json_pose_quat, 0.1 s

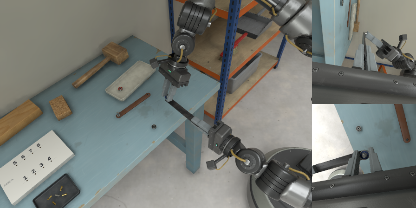R 501 -497 113, 39 -1 -92, -3 -100 0, 21. L 491 -355 94, 13 -99 -1, 0 -1 100, 4. Camera 813 -11 751, -31 -57 -76, -81 58 -11
{"right": {"position": [0.501, -0.497, 0.113], "rotation": [0.000, 0.979, -0.013, 0.201], "gripper": 0.021}, "left": {"position": [0.491, -0.355, 0.094], "rotation": [0.703, 0.708, 0.047, 0.045], "gripper": 0.004}}

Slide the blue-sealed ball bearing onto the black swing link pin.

{"right": {"position": [0.501, -0.498, 0.113], "rotation": [0.000, 0.979, -0.013, 0.202], "gripper": 0.034}, "left": {"position": [0.491, -0.356, 0.095], "rotation": [0.705, 0.706, 0.047, 0.045], "gripper": 0.000}}
